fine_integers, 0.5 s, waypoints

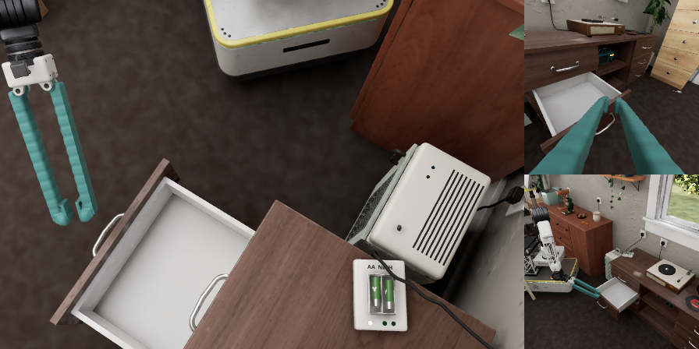R 737 -627 481, 82 -3 -57, -5 -100 -1, 18. Camera 1024 -308 1486, -26 7 -96, 23 97 1
73669,-62729,48145,27727,-762,14565,1837

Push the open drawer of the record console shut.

73442,-63778,37160,27625,-790,14396,1837
